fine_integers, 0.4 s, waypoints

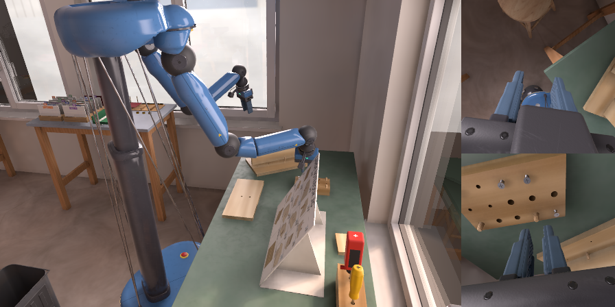R 582 -272 885, 26 30 -92, -76 65 0, 17. L 593 262 1003, 20 2 -98, 3 -100 -1, 39. Base. Camera -265 -1304 1648, 38 81 -46, 89 -45 -6
58226,-27154,88511,-11606,25049,2353,1716,59252,26173,100282,-31084,-479,-3193,3939,0,0,0

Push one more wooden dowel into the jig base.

58288,-27068,84773,-11630,25131,2404,1717,59250,26177,100278,-31083,-479,-3201,3939,-4,2,0
